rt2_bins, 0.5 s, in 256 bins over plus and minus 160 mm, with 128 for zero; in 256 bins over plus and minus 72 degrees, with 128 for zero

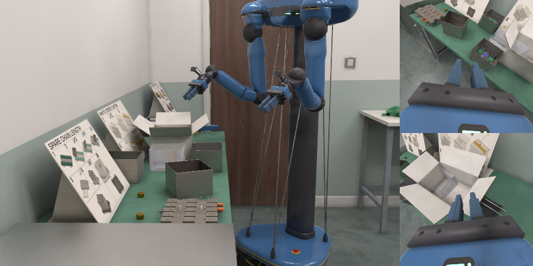R 484 -287 267, 82 8 -57, 10 -99 1, 19. L 485 286 265, 82 -8 -57, -10 -99 0, 25. Base. Camera 1750 1544 512, -58 -79 -19, -80 59 -1

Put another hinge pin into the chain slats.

0 128 128 128 128 128 128 203 128 128 128 128 128 128 188 104 104 130
